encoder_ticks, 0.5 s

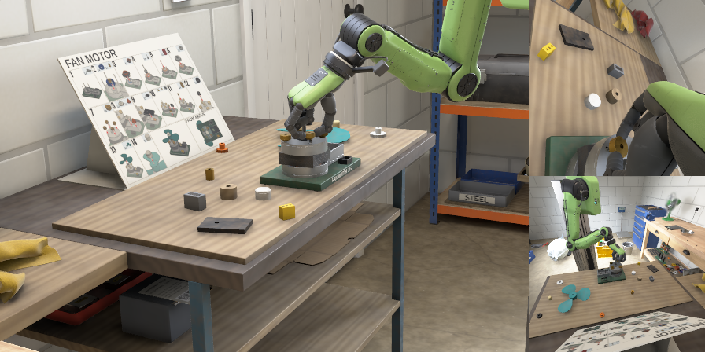R joints -9 17 129 -85 7, 411 -258 107, -1 -22 -97, 100 -5 0, 8, tips 17 30 107, 18 62 109, 7 44 63, -10 42 56. Torso joints 790. Base. Camera 1161 1062 491, -42 -86 -29, -89 45 -4
1950,2243,3520,1082,2126,8,17,30,107,18,62,109,7,44,63,-10,42,56,790,0,0,2048

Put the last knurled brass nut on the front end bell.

1944,2242,3510,1099,2125,0,17,34,105,19,55,106,7,44,63,-10,42,56,790,0,0,2048
